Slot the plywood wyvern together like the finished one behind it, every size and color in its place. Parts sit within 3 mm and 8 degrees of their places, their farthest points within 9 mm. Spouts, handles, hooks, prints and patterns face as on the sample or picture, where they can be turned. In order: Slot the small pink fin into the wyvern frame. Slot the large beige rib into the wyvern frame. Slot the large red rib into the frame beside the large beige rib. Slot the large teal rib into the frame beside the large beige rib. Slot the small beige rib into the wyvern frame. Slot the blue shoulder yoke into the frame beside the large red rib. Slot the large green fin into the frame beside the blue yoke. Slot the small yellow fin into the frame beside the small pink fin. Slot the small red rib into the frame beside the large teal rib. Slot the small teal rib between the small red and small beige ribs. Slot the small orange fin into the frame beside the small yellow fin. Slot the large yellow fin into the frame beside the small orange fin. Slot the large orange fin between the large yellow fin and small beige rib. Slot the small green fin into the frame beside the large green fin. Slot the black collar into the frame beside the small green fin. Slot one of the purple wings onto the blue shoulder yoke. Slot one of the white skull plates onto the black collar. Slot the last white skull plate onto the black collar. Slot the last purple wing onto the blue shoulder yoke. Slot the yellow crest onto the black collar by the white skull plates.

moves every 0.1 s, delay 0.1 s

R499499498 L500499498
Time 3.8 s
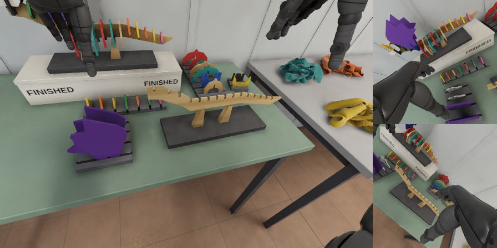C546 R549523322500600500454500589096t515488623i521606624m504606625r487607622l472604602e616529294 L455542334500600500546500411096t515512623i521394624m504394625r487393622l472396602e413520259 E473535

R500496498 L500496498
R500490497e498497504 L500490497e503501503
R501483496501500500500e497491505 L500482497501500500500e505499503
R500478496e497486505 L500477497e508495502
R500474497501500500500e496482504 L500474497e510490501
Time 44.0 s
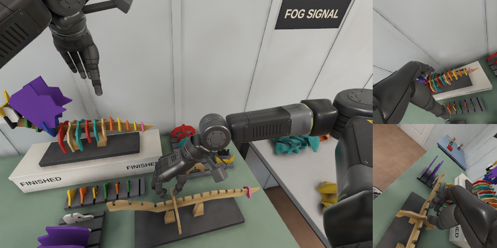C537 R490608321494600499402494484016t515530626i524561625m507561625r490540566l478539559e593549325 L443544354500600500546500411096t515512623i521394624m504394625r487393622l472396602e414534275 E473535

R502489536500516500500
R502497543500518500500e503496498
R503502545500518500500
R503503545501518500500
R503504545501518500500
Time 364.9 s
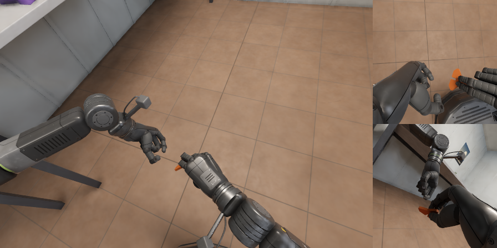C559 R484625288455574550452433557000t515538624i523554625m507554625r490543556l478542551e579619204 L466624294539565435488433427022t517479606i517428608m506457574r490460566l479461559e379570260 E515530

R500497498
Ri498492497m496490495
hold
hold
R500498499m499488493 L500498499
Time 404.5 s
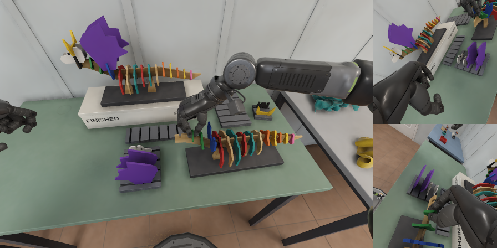C549 R505602330500600493400501504000t516537625i523551626m506553625r490543556l478541551e602548310 L407579305500600500456500410022t517479606i517428608m506456574r490460566l479461559e365547215 E492547

hold
R502501500t504520493i499494498m500494497
R502499500t501507498i500498499m500498499
R501499500t500499500i500501500m500501500
Rt500498500
R502498500t501498500i500503501m500501500
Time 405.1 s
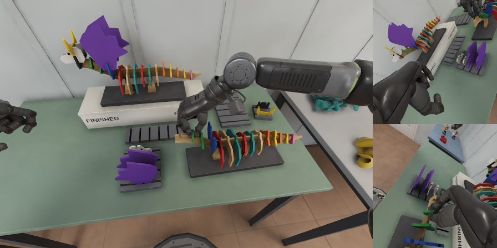C549 R505601330501600492400501504003t515535625i523551626m506554625r490543556l478541551e602548310 L407579305500600500456500410022t517479606i517428608m506456574r490460566l479461559e365547215 E492547

R502496500t501499500i500506502m500502500
R502489500501496501500t501496499i500509500m500505499r500499501l500499501
R501483500502493503500t500497499i500512500m500506499r500499502l501498503
R499482499503491504500t499499499i500506498m500504500r500498506l500498505
R497484498504491504500t499501500i501503499r500499504
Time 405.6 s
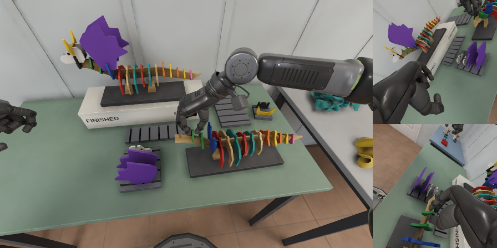C549 R505597330498600494400498497015t516531624i523561626m506560625r490542557l478540553e602547309 L407579305500600500456500410022t517479606i517428608m506456574r490460566l479461559e365547215 E492547

R495490498503491503500i501498499r500497504
R493496498503492503500r500498504l501500502
R495502499502495502500t500501500i500499500
R499504500l501500502
R502507500r500501501l500500502e500501500
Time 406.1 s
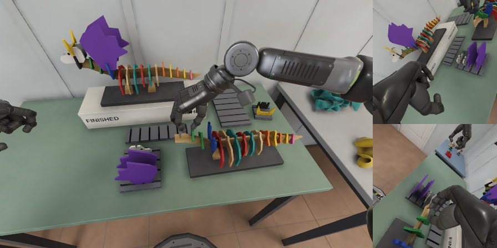C549 R502594330494600499401494484013t515532625i524561625m506561625r490539564l479539557e601549310 L407579305500600500456500410022t517479606i517428608m506456574r490460566l479461559e365547215 E492547

R503509500r500501501e502502499
R503509500r500501501l500500502e502504499
R502512500r500501501e500504500
R501509500
hold
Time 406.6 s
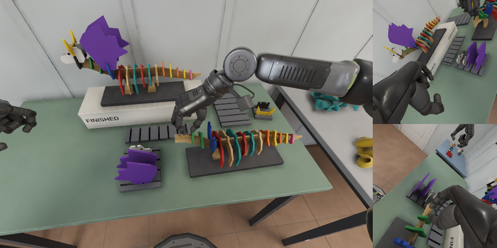C549 R502598330494600499401494484011t515535624i524561625m506561625r490540566l479539560e601549311 L407579305500600500456500410022t517479606i517428608m506456574r490460566l479461559e365547215 E492547

Rt500498501
hold
Rt500497501
hold
hold
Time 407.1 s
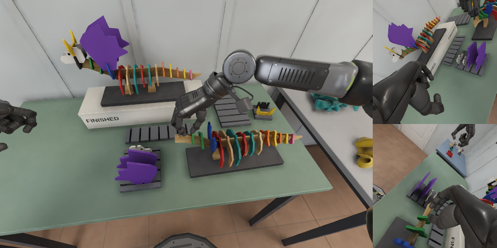C549 R502598330494600499401494484012t515534624i524561625m506561625r490540566l479539560e601549311 L407579305500600500456500410022t517479606i517428608m506456574r490460566l479461559e365547215 E492547

R502505500
R502508501t499497500
R502508501t500496500
hold
Rt499496501
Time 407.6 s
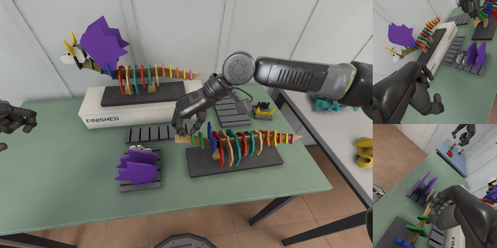C549 R502599330494600499401494484012t515534624i524561625m506561625r490540566l479539560e601550311 L407579305500600500456500410022t517479606i517428608m506456574r490460566l479461559e365547215 E492547

hold
Rt499495502
R502502500
R502495500
R504487502499502500500
R509479507500508501500t500499500
R517480513500513500500t501503499
R527489520500516500500
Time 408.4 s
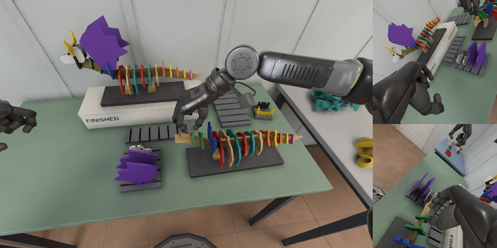C549 R505594332494600499401494491016t514530625i524561625m506561625r490540566l479539560e604547308 L407579305500600500456500410022t517479606i517428608m506456574r490460566l479461559e365547215 E492547

R534499525500518500500e522497482
R536507527500518500500t500501500e521499482
R536510529500519500500
R536511529500519500500
R536511529501519500500
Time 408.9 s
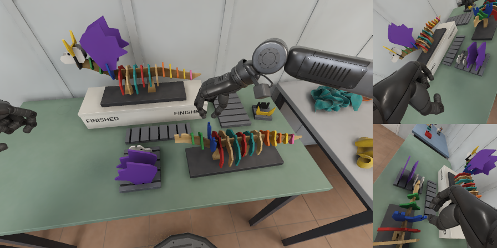C549 R522595346494600501403494524013t515533624i524561625m506561625r490540566l479539560e614548299 L407579305500600500456500410022t517479606i517428608m506456574r490460566l479461559e364547215 E492547

R536512528501519500500
R536512527500519500500
R536511529500519500500e507500492
R535511529500519499500
R535510528500519499500
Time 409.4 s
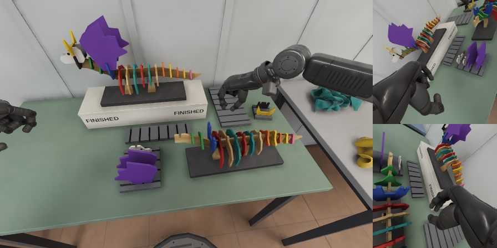C549 R540601361494600503417494556013t515533625i524561625m506561625r490540566l479539560e619548294 L407578305500600500456500410022t517479606i517428608m506456574r490460566l479461559e364547215 E492547

R536511528501520500500
R536512528501519500500
R535512528500519500500
R536511529500520500500
R535511529500519499500e497498503
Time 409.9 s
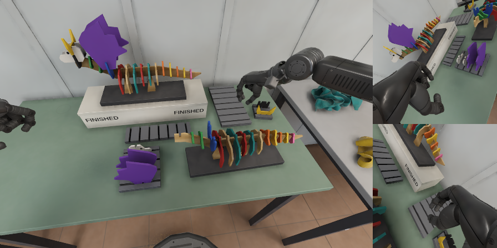C549 R559607376496600504442494581013t515533625i524561625m506561625r490540566l479539560e620550292 L407578305500600500456500410022t517479606i517428608m506456574r490460566l479461559e364547215 E492547

R535511528500519499500
R534511528501519500500
R535513528501519500500
R535511529501519499500
R534513528500519499500
